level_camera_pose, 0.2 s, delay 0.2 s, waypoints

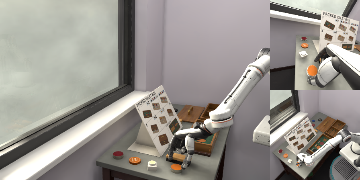R 200 652 1109, -30 94 -18, -52 0 85, 43, tips 21 22 177, 21 111 178, 9 62 105, -14 57 94, -30 56 84. Base. Camera 703, 0 27 96, 100 -1 0
R550663527470594482448500585043t500500500i500500500m500500500r500500500l500500500 B500500500

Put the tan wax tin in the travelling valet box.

R550669527470594482448500585043l500500499
